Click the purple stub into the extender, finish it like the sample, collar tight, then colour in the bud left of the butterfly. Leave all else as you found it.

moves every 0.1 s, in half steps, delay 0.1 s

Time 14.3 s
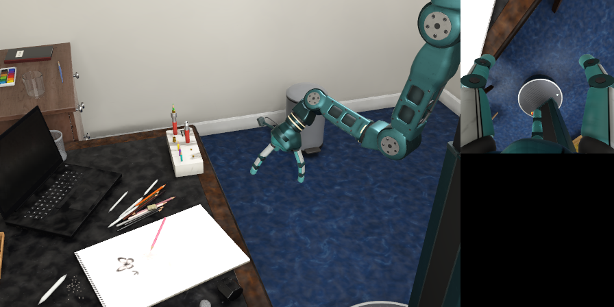C534 R532744597481597513588511547148t500416653i573542653m427542653e605692551

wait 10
B500500498
B500500491
B500500481
B500500471
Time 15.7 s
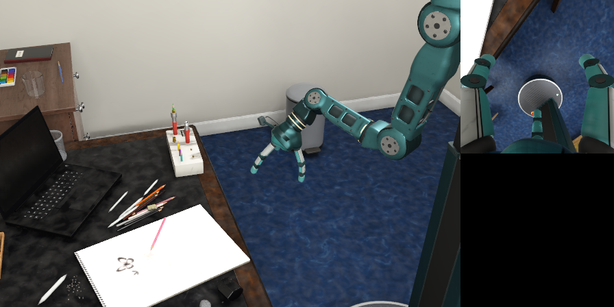C534 R532744599481597514588511546148t500416653i573542653m427542653e605692551

R501500502 B500500463
B500500455
B500500448
B500500441
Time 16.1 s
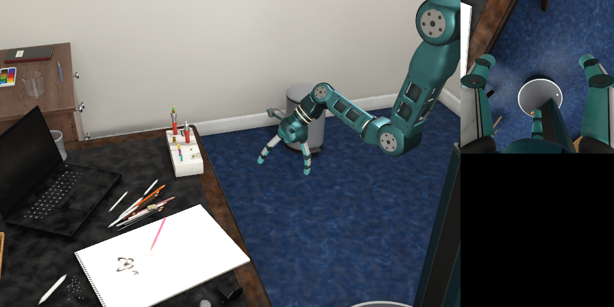C534 R540744611483597516593511535148t500416653i573542653m427542653e606692555

R501500502 B500500434
B500500430
B500500426
B500500422
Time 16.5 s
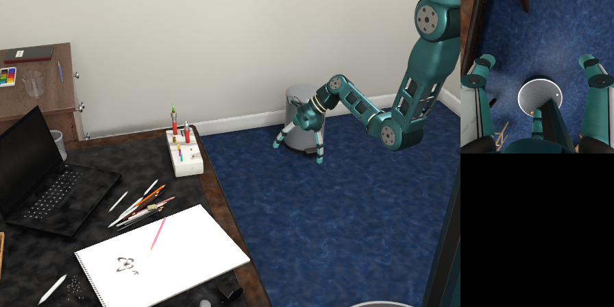C534 R556744629486597519598511515148t500416653i573542653m427542653e609692560

B500500420
B500500418
B500500418
B500500419
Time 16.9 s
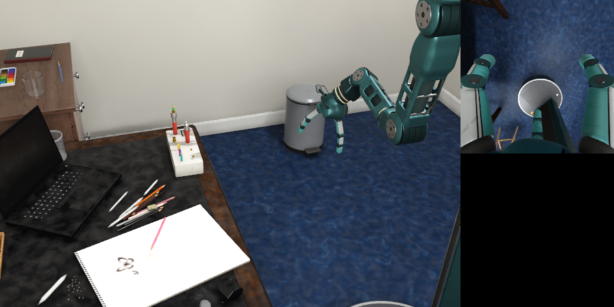C534 R579744646491597522599511491148t500416653i573542653m427542653e614692566

B500500422
B500500424
B500500429
B500500433
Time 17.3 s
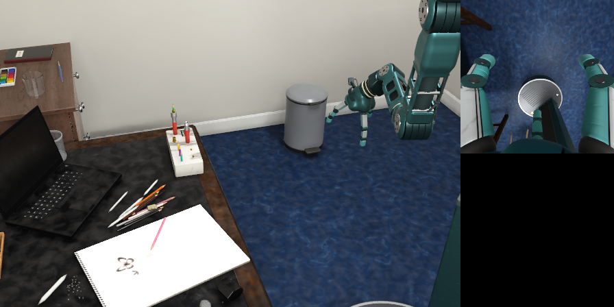C534 R604744656496597523594511468148t500416653i573542653m427542653e620692571

B500500440
B500500446
B500500454
R498500499 B500500462
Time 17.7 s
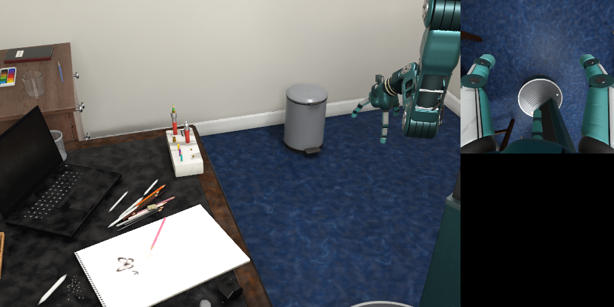C534 R625744660501597524587511452148t500416653i573542653m427542653e625692573

B500500471
B500500479
B500500489
R498500500 B502500496
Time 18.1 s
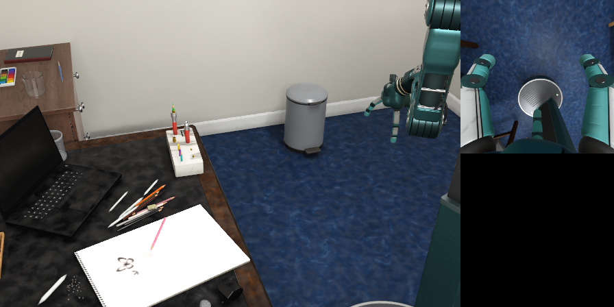C534 R634744661503597523583511445148t500416653i573542653m427542653e628692574

B509500500
B519500501
B530500501
B539500500
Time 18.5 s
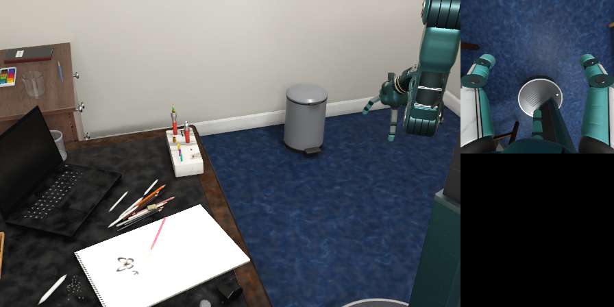C534 R631743664502597524583512445148t500416653i573542653m427542653e626692577

B548500500
B555500500
B561500500
B564500500
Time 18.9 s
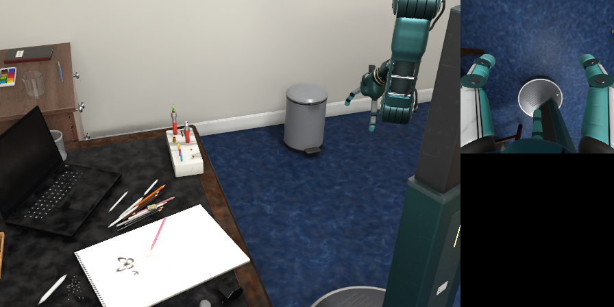C534 R620744680503597524583511445148t500416653i573542653m427542653e614692593

B566500499
B567500499
B567500500
B563500500
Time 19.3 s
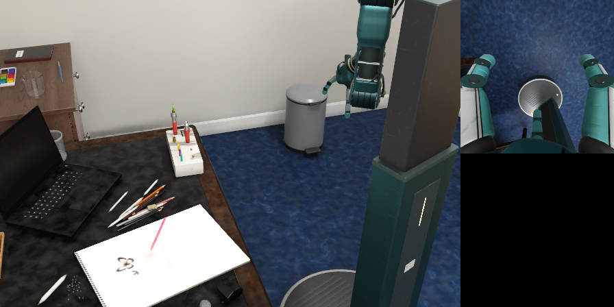C534 R600744705503597523583511445148t500416653i573542653m427542653e597692616

B558500500
B551500500
B544500500
B535500499
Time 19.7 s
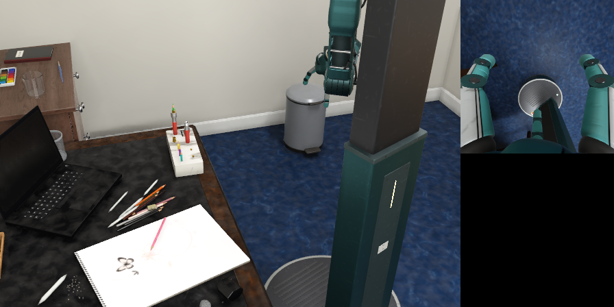C534 R585744725503597523583511445148t500416653i573542653m427542653e581692636

B525500499
B514500500
B504500502
R503496494 B500500511
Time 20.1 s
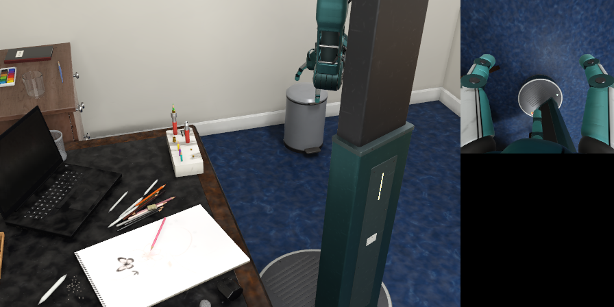C534 R579744733503597523583511445148t500416653i573542653m427542653e574692646

B499500525
B500500540
R495502503 B500500552
R493502502 B500500562
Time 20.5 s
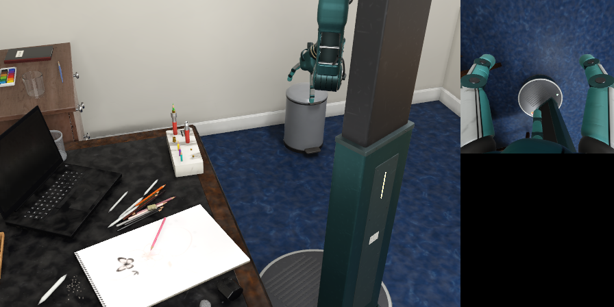C534 R570743731500597524587511452148t500416653i573542653m427542653e572692645

B500500569
B500500573
B500500573
B500500571
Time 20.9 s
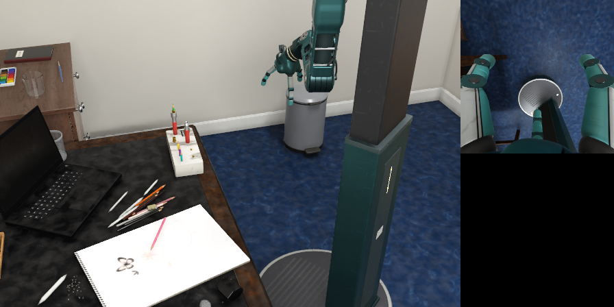C534 R545744726496597523595511472148t500416653i573542653m427542653e566692642

B500500565
B500500556
B500500545
B500500533
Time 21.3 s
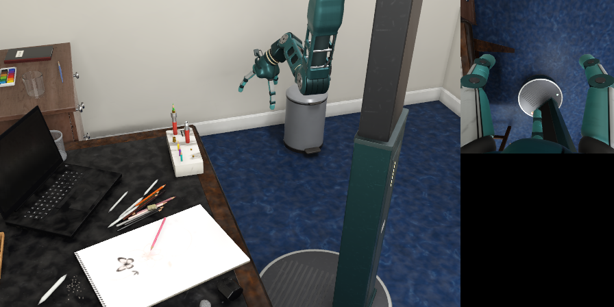C534 R527744718492597522599511488148t500416653i573542653m427542653e561692638

R503500500 B500500519
hold
R503500503
hold
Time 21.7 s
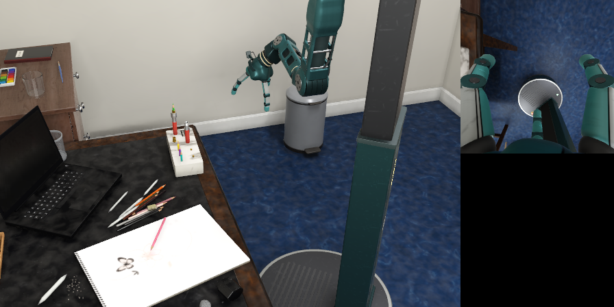C534 R520744714490597522599511495148t500416653i573542653m427542653e559692637

hold
hold
E501500
E514499
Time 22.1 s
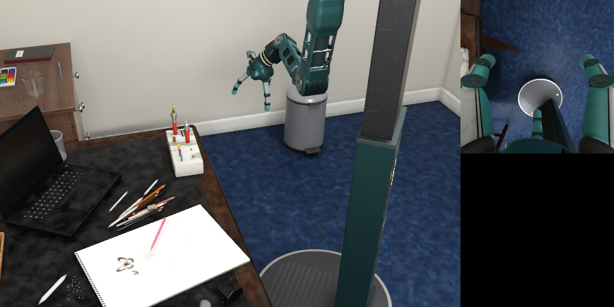C534 R521744715490597522599511495148t500416653i573542653m427542653e559692637

E541498
E574496
E606495
E629493
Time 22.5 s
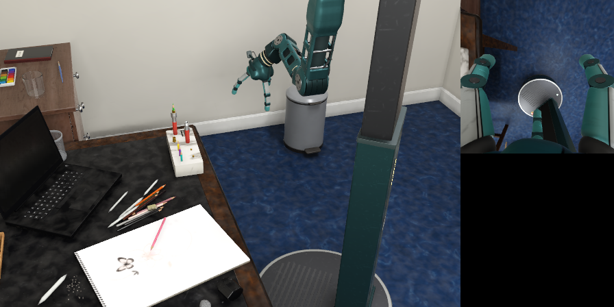C534 R521744715490597522599511495148t500416653i573542653m427542653e559692637

E640493
E637493
E621494
E594495
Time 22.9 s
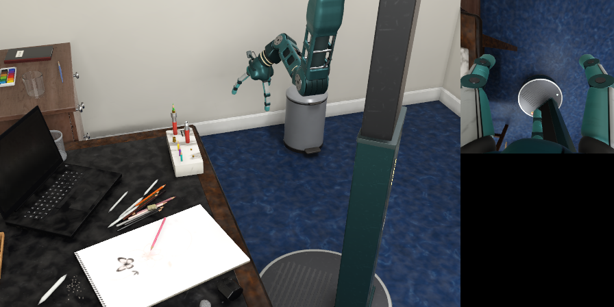C534 R521744715490597522599511495148t500416653i573542653m427542653e559692637

E558497
hold
hold
hold
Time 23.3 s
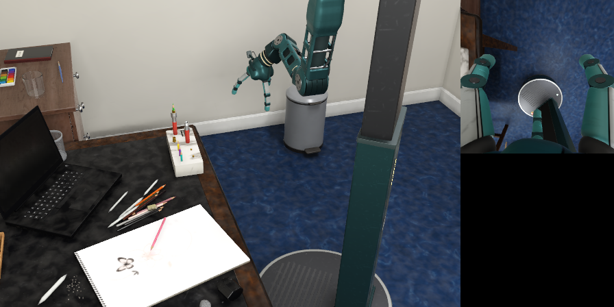C534 R521744715490597522599511495148t500416653i573542653m427542653e559692637

hold
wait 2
R491494492507484497500t500502500i498499500m502499500
R480486486515468497500t500508500i493496500m507496500
R473482480521454496500t500512500i490494500m510494500
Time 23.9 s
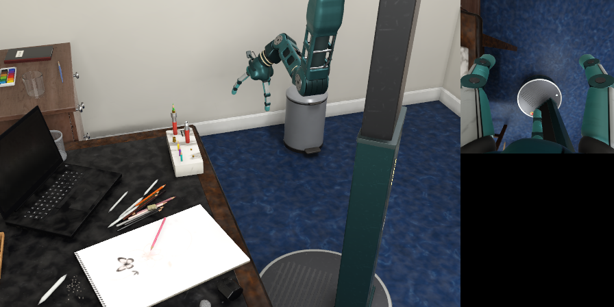C534 R520743714490597523599510499148t500416653i572542653m428542653e559692637

R470480476524446492500t500511500i490494500m510494500
R467478473526442493500t500508500i491495500m509495500
R466476475528440493500t500505500i491495500m509495500
R466476475528438491500t500505500i491495500m509495500
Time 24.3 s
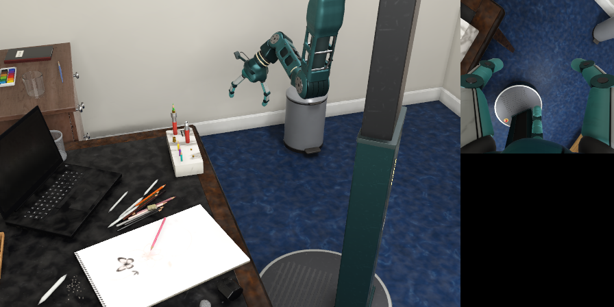C534 R513739710483592535592502538124t500429653i561535653m439535653e559693634

R465480473529438489500t500506500i491495500m509495500
R467482471529440489500t500507500i491495500m509495500
R467482469531440488500t500508500i490494500m510494500
R467482469531442486500t500508500i490494500m510494500
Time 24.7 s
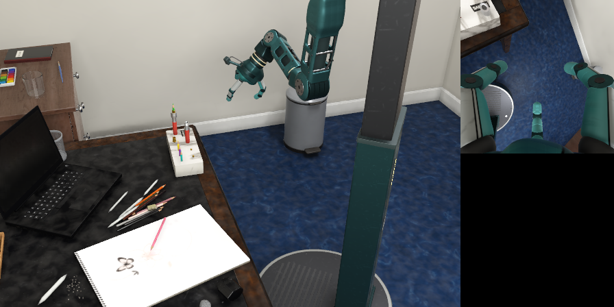C534 R505734704471585544565483574103t500437653i550529653m450529653e559693632

R467484469532442484500t500508500i490494500m510494500
R469484470534444484500t500508500i490494500m510494500
R470486468534444484500t500508500i489494500m511494500
R470486466532444482500t500509500i489494500m511494500
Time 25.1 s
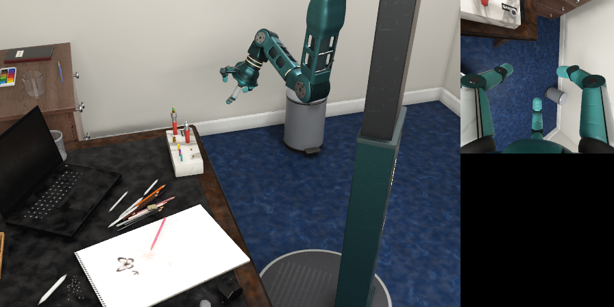C534 R498730697460577550525457587078t500446653i539522653m461522653e559693629

R470488466532444480500t500512500i489494500m511494500
R470488466531444479500t500512500i489493500m511493500
R472490466531444478500t500513500i489493500m511493500
R472490466531444476500t500513499i490494499m510494499
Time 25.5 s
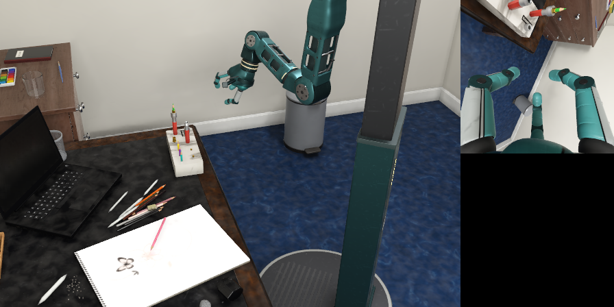C534 R492727691451572549487438578054t500457653i528516653m472516653e558693627

R473492462532444474500t500513499i494497499m506497499
R475492462532446474500t500513500i496498500m504498500
R475492462532446474500t500506500i499499500m501499500
R475492462532446474500t500506497i489494495m511494495
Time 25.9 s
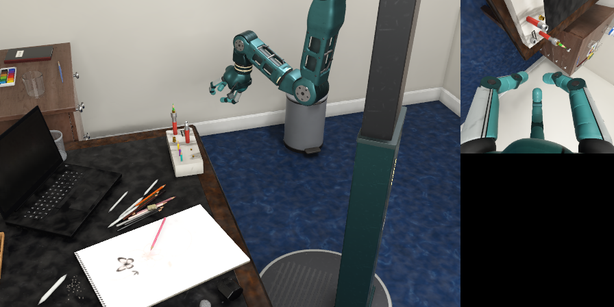C534 R485725682444571543443429542026t500475652i517510652m483510652e557693626

R477494461534446474500t500502500i499499500m501499500
R479496459535448476500t500504499i495497498m505497498
R481496460535448476500t500512496i488493493m512493493
R481496460535448476500t500500501i503502501m497502501
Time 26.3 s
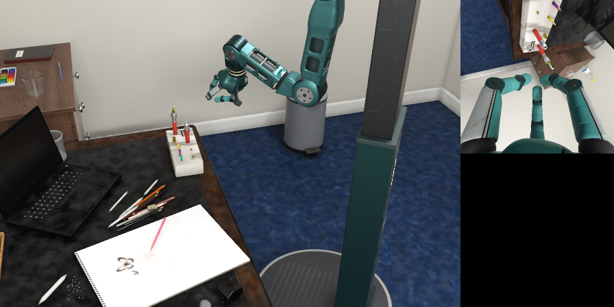C534 R480724673442572538422438497016t500480652i512507651m488507651e557693625

R481498460535448476500t500499502
R481498460537448477500t500495503
R484498458537446479500
R486498458536446481500
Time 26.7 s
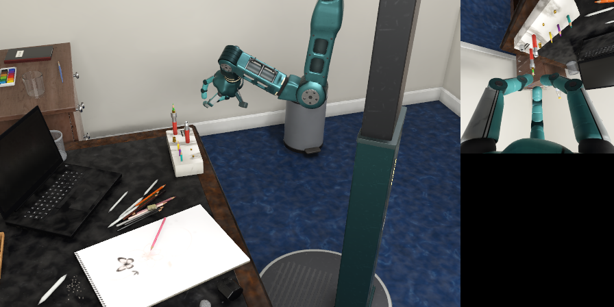C534 R477723665441573534421457456015t500483652i513507651m487507651e558694623

R488500459536448481500
R488500457536448481500
R488498457538446481500
R489500461536450483500
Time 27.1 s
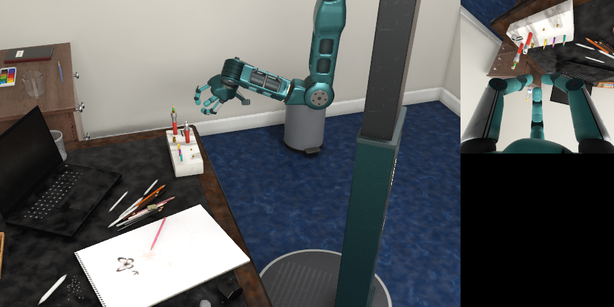C534 R473723655439574530446490416019t500482652i515509652m485509652e563694622

R490500466531456486500
R494500470525462487500
R494500476520470490500
R496500487511484496500
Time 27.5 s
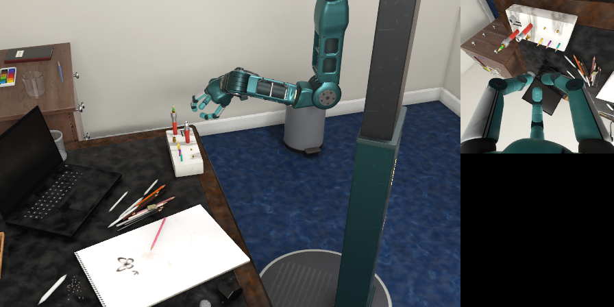C534 R471723647439574527478517404019t500482652i515509652m485509652e567694622

hold
hold
hold
R500504500
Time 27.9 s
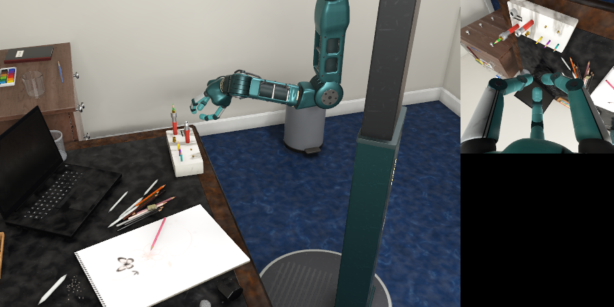C534 R471723645439574527485522404019t500482652i515509652m485509652e568694623

R500516500e500516500
R500532500e500534500
R500546500e500544500
R498552500e500542500
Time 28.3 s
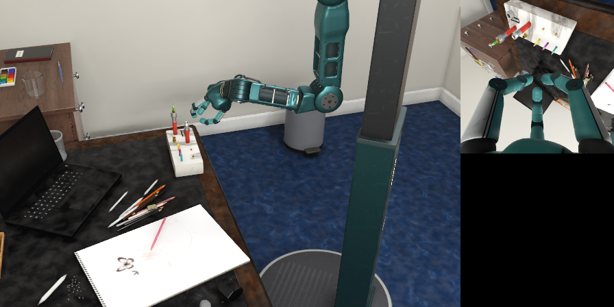C534 R471728645438574526485522404019t500482652i515509652m485509652e568697623

R500548500e500540500
R500540500e500540500
R500538500e500540500
R500540500e500540500
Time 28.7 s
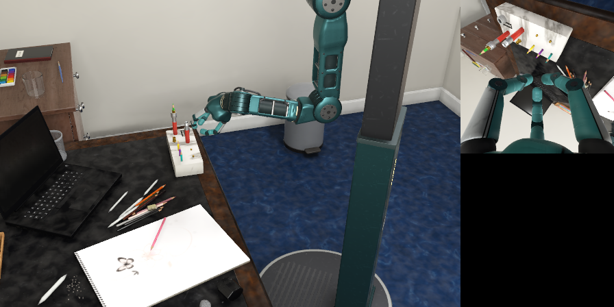C534 R470738645438574526485522404019t500482652i515509652m485509652e568706623

R500534500e500540500
R500518500e498532500
hold
hold
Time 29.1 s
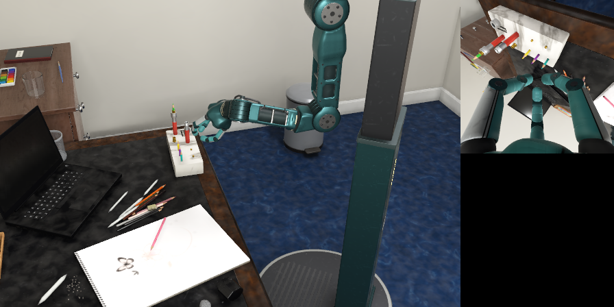C534 R470744645438574526485522404019t500482652i515509652m485509652e568714623

hold
hold
R498502502500498498500
R488504508500488488500
R477504514500476478500
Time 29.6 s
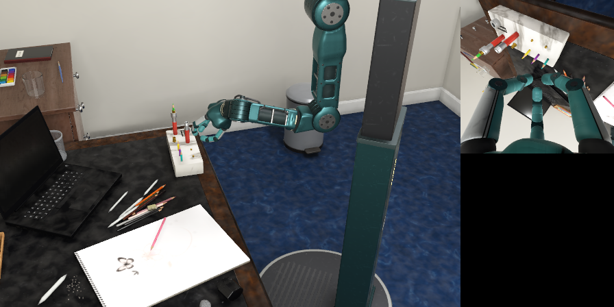C534 R470744645439575526486522404019t500482652i515509652m485509652e568714623

R468506518500468467500
R464508519499464463500
R461508521499462461500
R463508521501462462500
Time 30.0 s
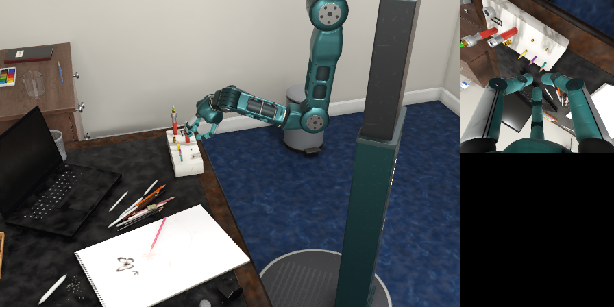C534 R464745648452587513512522403019t500482652i515509652m485509652e558714622

R464506519501460462500
R464506519499460461500
R464508519499464463500
R466508518500466467500
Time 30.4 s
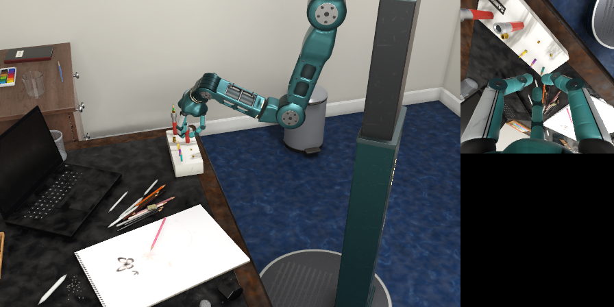C534 R457747652477597503545513412019t500482652i515509652m485509652e541712625

R473510515501472474500
R479516512500478480500
R489528506500488488500
R496536501501496496500
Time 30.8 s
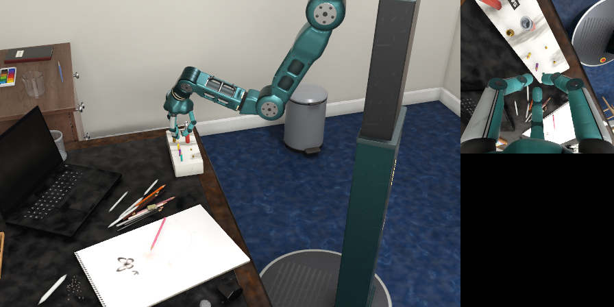C534 R451750656498600500564501423019t500482652i515509652m485509652e527706629

R500526498500498500500
hold
hold
hold
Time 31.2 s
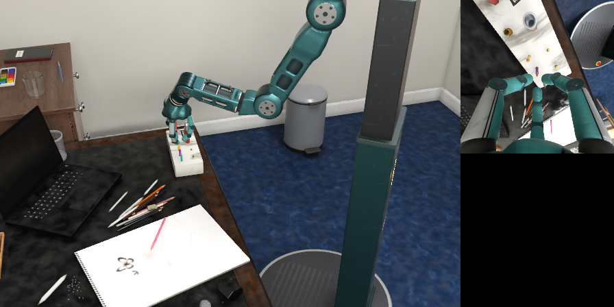C534 R451755656501600500566500425019t500482652i515509652m485509652e526706629

R500514502
R500530502
R500538502
R500538502
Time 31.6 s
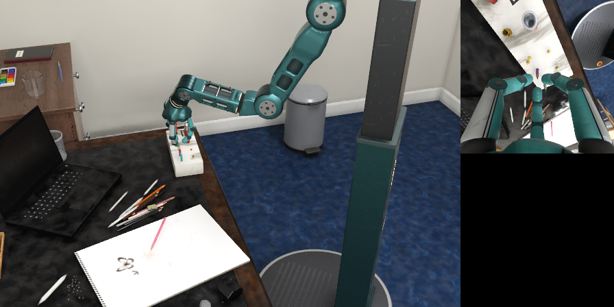C534 R451759656500600500566500425019t500482652i515509652m485509652e527706629

R500534500
R502526500t500502500i498499500m502499500
R500516500t500502499i497499499m503499499
Rt500506497i492495496m508495496
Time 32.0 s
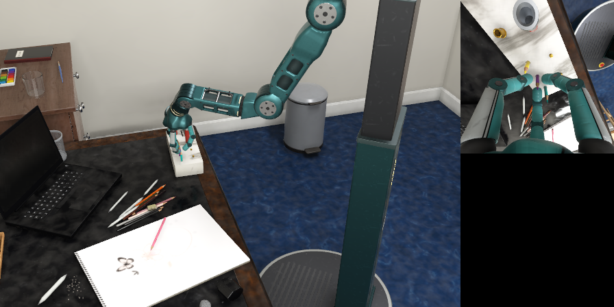C534 R451766656500600500566500425018t500482652i515509652m485509652e527706629

Rt500501500i499500500m501500500
R500500500t500503499i496498498m504498498
Rt500498502i503502503m497502503
Rt500502501i499499502m501499502
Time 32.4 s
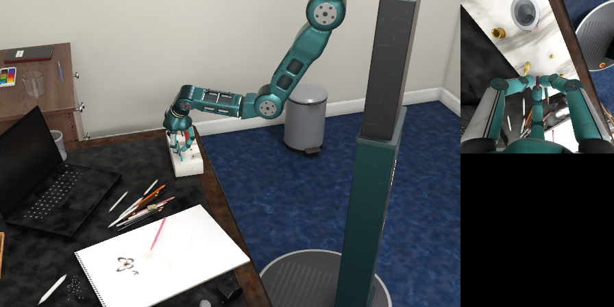C534 R451767656500600500566500425010t500486651i511506651m489506651e527706629

hold
Rt500504500i496498500m504498500
Rt500504500i495497500m505497500
Rt500504500
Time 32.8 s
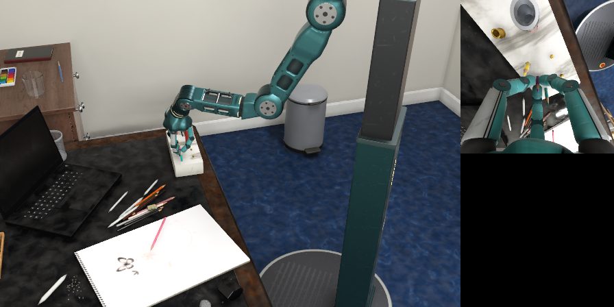C534 R451767656500600500566500425007t500488652i510506653m490506653e527706629

Rt500502499i497498498m503498498
Rt500506496i491495493m509495493
Rt500511493i485491489m515491489
R500498500t500512493i484491489m516491489
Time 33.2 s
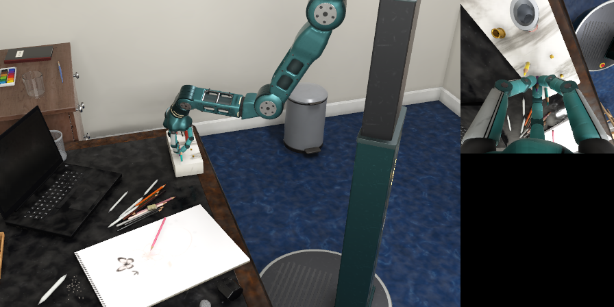C534 R451767656500600500566500425004t500489652i509505652m491505652e527706629

R500482500t500511494i485491490m515491490
R500462500
R500442500
R500428500
